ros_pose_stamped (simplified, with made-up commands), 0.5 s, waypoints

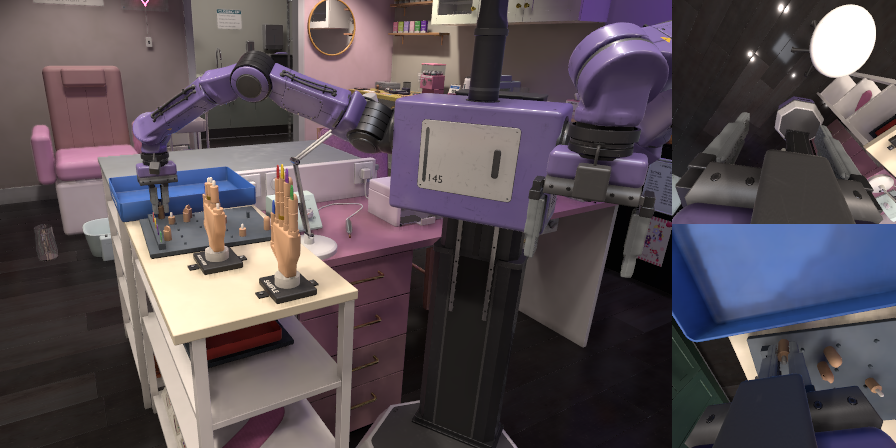R 263 -773 44, 0 0 -100, -86 51 0, 16. L 504 248 244, 0 0 -100, 0 -100 0, 94. Base. Camera 1115 268 475, -81 -47 -35, -51 86 2
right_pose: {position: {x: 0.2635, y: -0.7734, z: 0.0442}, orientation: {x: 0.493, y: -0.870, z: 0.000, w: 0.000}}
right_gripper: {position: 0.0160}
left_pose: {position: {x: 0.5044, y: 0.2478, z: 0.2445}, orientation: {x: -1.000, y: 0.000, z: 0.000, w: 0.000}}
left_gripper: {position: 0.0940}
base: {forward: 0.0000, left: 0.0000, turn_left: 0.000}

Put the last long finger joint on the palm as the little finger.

right_pose: {position: {x: 0.2681, y: -0.7606, z: 0.0753}, orientation: {x: 0.493, y: -0.870, z: 0.000, w: 0.000}}
right_gripper: {position: 0.0000}
left_pose: {position: {x: 0.5044, y: 0.2479, z: 0.2444}, orientation: {x: -1.000, y: 0.000, z: 0.000, w: 0.000}}
